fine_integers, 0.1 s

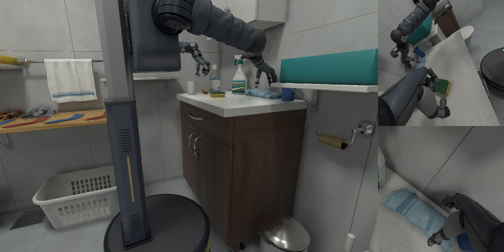R 707 46 936, 5 0 -100, 100 -4 5, 93, tips 15 -7 124, 21 101 125, 4 101 126, -12 102 122, -28 101 104. L 439 325 993, 1 0 -100, -25 97 0, 24, tips 17 -20 106, 16 -75 108, 6 -43 74, -10 -40 66, -22 -39 59. Base. Camera -162 -812 1000, 38 89 -26, 91 -41 -3
70714,4649,93573,22372,21534,509,9313,1491,-709,12449,2067,10077,12528,410,10132,12554,-1230,10189,12175,-2823,10135,10384,43867,32466,99291,-4022,31105,-39,2429,1684,-1965,10645,1628,-7461,10769,636,-4328,7445,-990,-4005,6576,-2171,-3935,5908,0,0,0

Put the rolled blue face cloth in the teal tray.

71177,5792,91944,22461,21429,532,9402,1496,-737,12479,2067,10062,12554,408,10105,12564,-1239,10190,12169,-2813,10091,10450,43889,32470,99303,-4023,31109,-49,2478,1653,-1958,10721,1590,-7488,10757,637,-4329,7456,-993,-3996,6576,-2130,-3943,5872,0,0,1
